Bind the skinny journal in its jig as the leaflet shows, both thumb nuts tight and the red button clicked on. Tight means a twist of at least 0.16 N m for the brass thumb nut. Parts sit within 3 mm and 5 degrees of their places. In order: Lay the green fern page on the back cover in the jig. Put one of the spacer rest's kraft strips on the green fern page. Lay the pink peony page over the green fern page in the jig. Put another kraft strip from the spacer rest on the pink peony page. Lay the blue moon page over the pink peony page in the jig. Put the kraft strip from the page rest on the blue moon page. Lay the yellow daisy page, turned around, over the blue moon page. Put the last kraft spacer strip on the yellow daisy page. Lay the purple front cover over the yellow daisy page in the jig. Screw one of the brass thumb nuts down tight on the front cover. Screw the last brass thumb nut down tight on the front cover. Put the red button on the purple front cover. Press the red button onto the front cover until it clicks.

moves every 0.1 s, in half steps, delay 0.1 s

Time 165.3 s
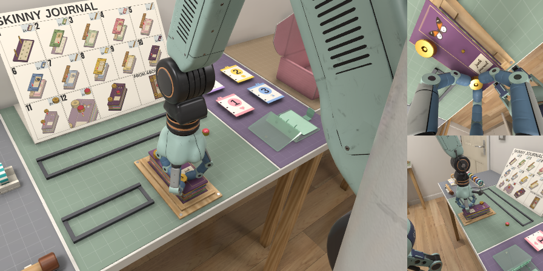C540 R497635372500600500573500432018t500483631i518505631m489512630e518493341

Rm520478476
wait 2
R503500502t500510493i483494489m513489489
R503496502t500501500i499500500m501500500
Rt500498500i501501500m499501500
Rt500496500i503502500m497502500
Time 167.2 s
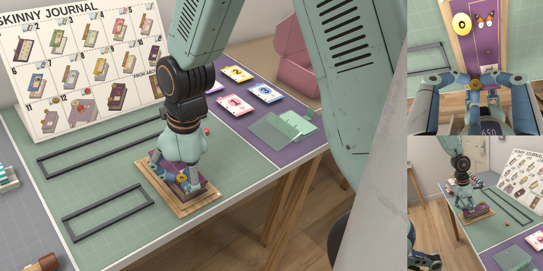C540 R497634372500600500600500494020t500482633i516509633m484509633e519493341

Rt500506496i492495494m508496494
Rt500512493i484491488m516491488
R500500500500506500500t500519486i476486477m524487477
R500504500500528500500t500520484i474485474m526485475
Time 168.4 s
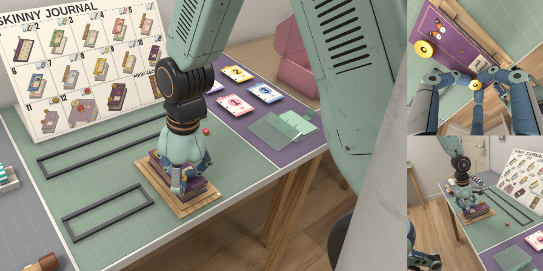C540 R497635372501600500574499432019t500484631i518502630m490514630e518493342

hold
R500506500502502501500i469497476m519475476
hold
hold
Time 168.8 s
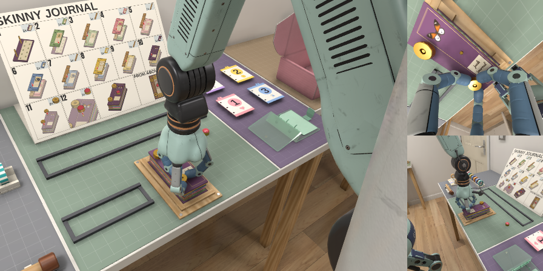C540 R498635372501600500573499432019t500484631i517501630m489514630e519493342

R500502500t500516488i474496481m518480481
R500498500t500506497i491498496m507493496
Rt500499500i501500500m500501500
Rt500497500i503502500m498501500
Rt500495500i505503500m495502500
Rt500494500i504506501m493501501
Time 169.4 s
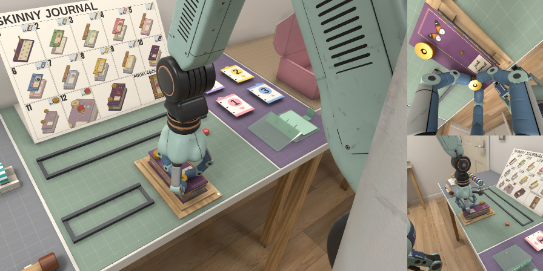C540 R497635372500600500573500432021t500482632i518502631m489515631e519493341

Ri502507501m493498501
R500500500500494500500t500498500i500506501m495497501
R500498500500462500500i499504501m497497501
R500498500500426500500t500507501i495501501m503495501
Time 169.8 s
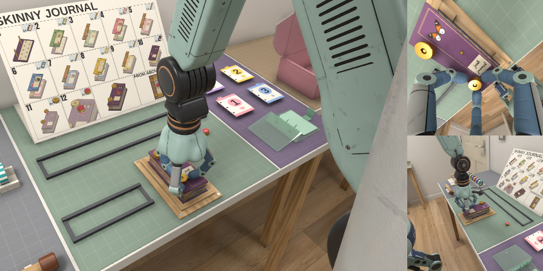C540 R498635372500600500574500433031t500476632i521509632m481514632e519493341

R500500500498410499500t500506500m507494500
R500500500498414499500t500505500i495499500m504497500
R500500500500446500500t500504500i495498500m505497500
R500500500502480501500t500499500i495497500m500501500
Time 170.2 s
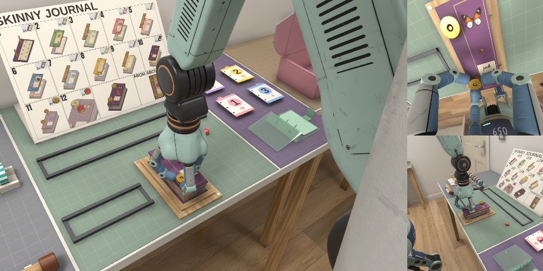C540 R497634372501600500599499486022t500481633i517510633m484509633e519493341

R500500500500496500500t500500499i498498498m504499498
Rt500501497i497497496m505498496
Rt500502498i498498497
Rt500504498i495497497m506496496
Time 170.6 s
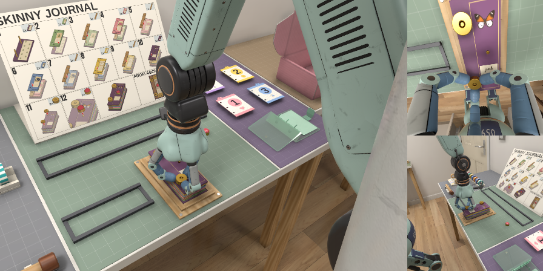C540 R497634372501600500600499495020t500481632i515509633m485509633e519493341

R500498500500502500500t500508495i489494492m512493492
R500500500500506500500t500514491i482490485m519489485
R500504500500528500500t500515490i481489483m520488483
R499510502500550500500i481489484
